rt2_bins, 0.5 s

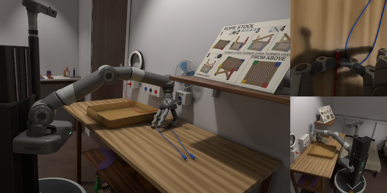R 752 169 9, 9 -36 -93, -80 -57 15, 5, tips 0 -17 158, 30 112 167, 0 11 160, -30 106 170. Base. Camera 569 -978 439, 2 98 -22, 100 0 8

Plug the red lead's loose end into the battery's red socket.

0 123 124 145 128 128 128 255 128 128 128 128 124 130 128 128 128 128 123 131 128 128 128
